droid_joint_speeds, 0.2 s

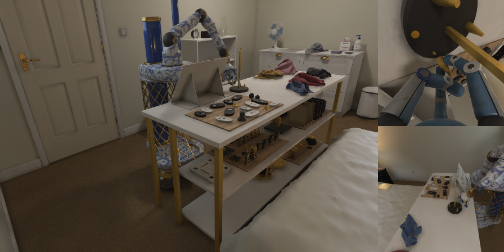R joints -95 58 -33 112 -20 21 120, 351 327 822, 53 -23 -81, 73 -36 58, 21, tips 0 28 102, 12 6 148, -13 6 149. Torso joints 583. Base. Camera 1458 -1053 1249, -70 59 -40, 66 75 -5

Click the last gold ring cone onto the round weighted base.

[0.00, 0.01, 0.01, -0.02, 0.01, 0.01, 0.00, 0.96, 0.000, 0.000, 0.000, 0.000, 0.000, 0.000, 0.000, 0.000, 0.000, 0.000, 0.000, 0.000, 0.00]
